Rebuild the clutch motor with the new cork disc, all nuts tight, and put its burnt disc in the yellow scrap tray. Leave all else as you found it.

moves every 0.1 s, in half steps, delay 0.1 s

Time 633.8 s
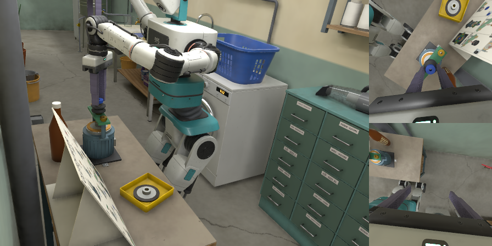C524 R403553617500600500452500588128e428510683 L435605511500600500474500403040e495553469

L498500499
L498500499500500500500
L500500500
hold
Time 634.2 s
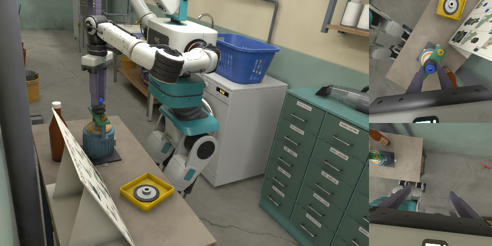C524 R403553617500600500452500588128e428510683 L435605511500600500472500404040e495553469

hold
hold
L500500500500454500500
L500500500500408500500
L500500500500392500500e503492500
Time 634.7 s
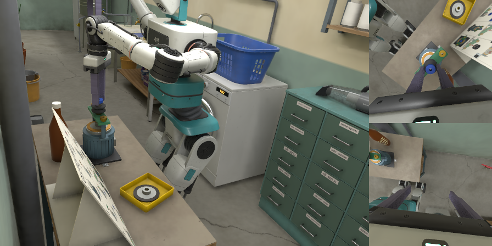C524 R403553617500600500452500588128e428510683 L435605511500600500506500400040e495553469

L500500500500392500500
L500498500500392500500
L500500500500390500500e502488501
L500500500500390500500
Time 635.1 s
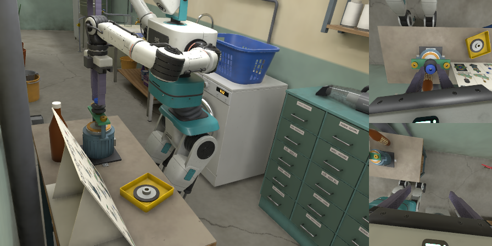C524 R403553617500600500452500588128e428510683 L435605511500600500578500437040e496551469

L501500498500390500500
L500500500500390500500e502488501
L500500500498390499500
L500500500498392499500
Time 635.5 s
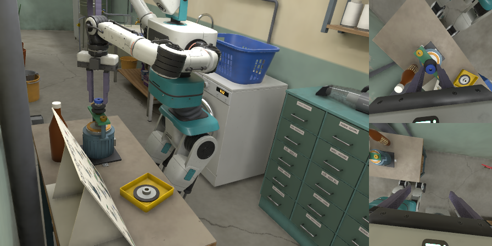C524 R403553617500600500452500588128e428510683 L435605511500600500599500516040e496549469

L500500500500392500500
L500500500500390500500e504486501
L500500500500390500500
L500500500500390500500
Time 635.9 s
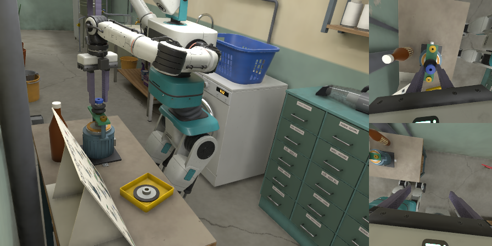C524 R403553617500600500452500588128e428510683 L435605511500600500563500578040e497547469

L500500500500390500500
L500500500500392500500e504486501
L502500501500392500500
L500500500500390500500
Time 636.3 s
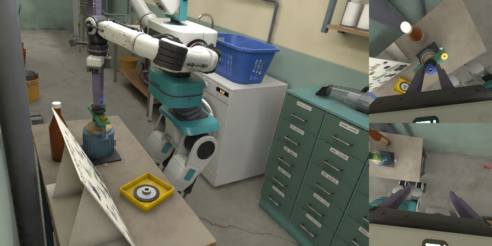C524 R403553617500600500452500588128e428510683 L435605511500600500485500599040e497545469

L500500500500390500500
L500500500500390500500e503484502
L500500500500390500500
L500500500500392500500
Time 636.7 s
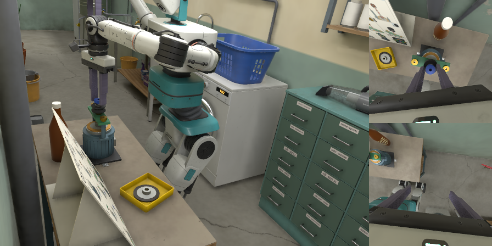C524 R403553617500600500452500588128e428510683 L435605511500600500417500555040e498542470

L500500500500392500500e503486502
L500500500500390500500
L500498500500396500460
L500500500500426500500
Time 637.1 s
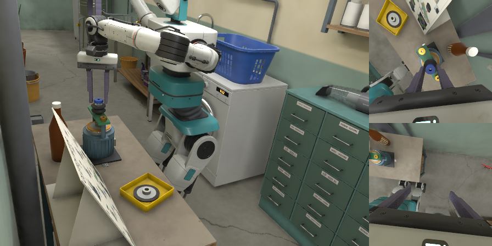C524 R403553617500600500452500588128e428510683 L435605511500600500403500476040e498539470

L500500500500458500500
L500500500500482500500
hold
hold
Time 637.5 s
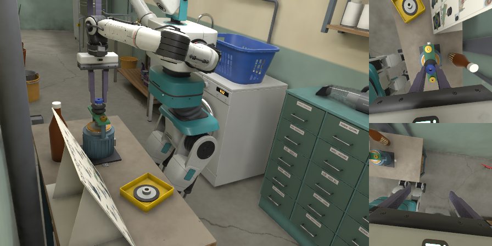C524 R403553617500600500452500588128e428510683 L435605511501600500414500449031e498539470

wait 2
L500500500500546500500e503500500
L500500500502592501500
L500500500500606500500
L500500500500608500500e498512496
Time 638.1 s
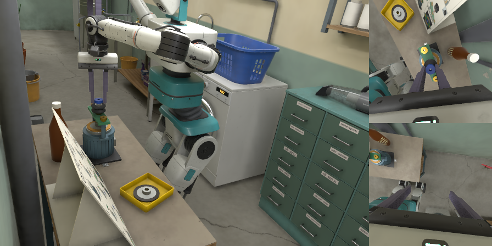C524 R403553617500600500452500588128e428510683 L435605511500600500402500482031e498540470

L500500500502610501500
L500500500502610501500
L500500500502610501500e498510499
L500500500500608500500
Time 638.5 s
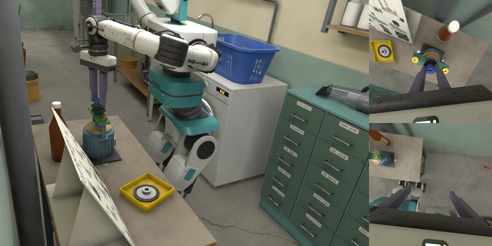C524 R403553617500600500452500588128e428510683 L435605511500600500420500560031e498543470

L500500500501608498500
L500500500501610498500
L500500500500610500500e502508497
L500500500501610498500
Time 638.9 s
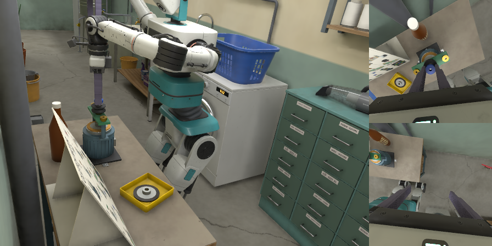C524 R403553617500600500452500588128e428510683 L435605511500600500491500600031e497545469

L500500500501610498500
L500500500503610500500e501506498
L500500500501608498500
L500500500501608498500
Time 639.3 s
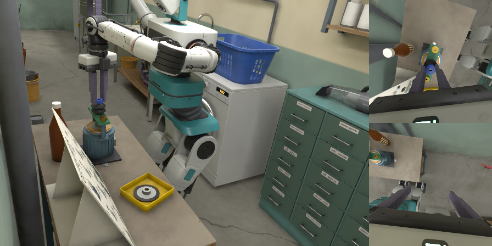C524 R403553617500600500452500588128e428510683 L435605511500600500575501566031e497547469

L500500500501610498500
L500500500501610498500
L500500500501610498500e497506500
L500500500501610498500
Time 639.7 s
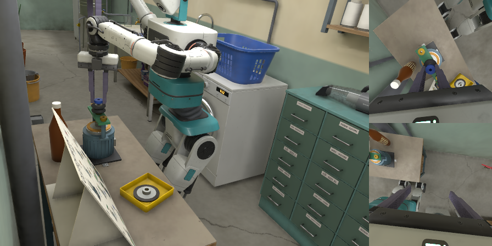C524 R403553617500600500452500588128e428510683 L435605511499600500600501500031e496550469

L500500500501608498500
L500500500500608500500e496502502
L498500499500610500500
L498500499500610500500
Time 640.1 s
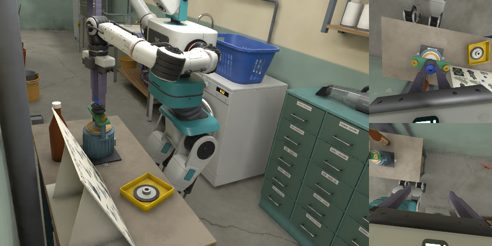C524 R403553617500600500452500588128e428510683 L435605511500600500559500419031e496551469

L498500499498610499500
L498500499500604500510
L498500499500574500500e496502502
L500500500498542499500
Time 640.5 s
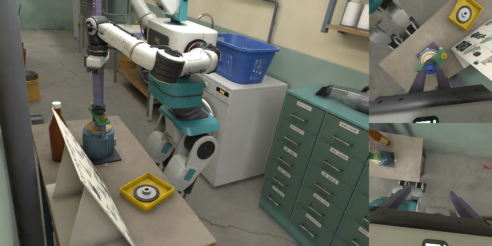C524 R403553617500600500452500588128e428510683 L435605511500600501485501401031e496554469

L500500500500518500500
L500500500500506500500
L500500500
hold
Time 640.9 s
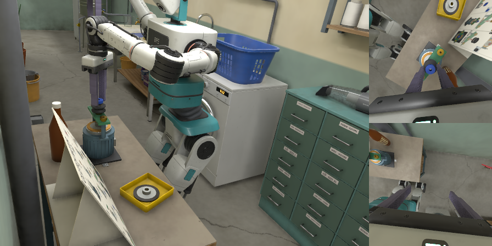C524 R403553617500600500452500588128e428510683 L435605511500600500472500404041e496554469

hold
hold
L500500500500454500500
L500500500500408500500e503492500
L500500500500392500500
